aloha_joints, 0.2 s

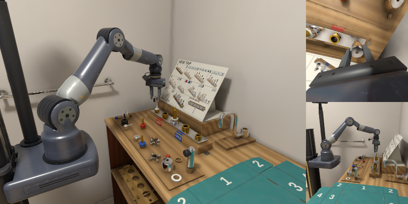R joints -23 53 53 0 75 -10, 600 228 145, -1 0 -100, -54 84 0, 38. Torso joints 550. Base. Camera 51 -730 510, 46 82 -34, 87 -49 -1
[-0.399, 0.920, 0.926, 0.000, 1.303, -0.176, 0.34, 0.550, 0.000, 0.000, 0.000]

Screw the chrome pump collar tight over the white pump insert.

[-0.397, 0.969, 0.880, -0.003, 1.289, -0.173, 0.00, 0.550, 0.000, 0.000, 0.000]
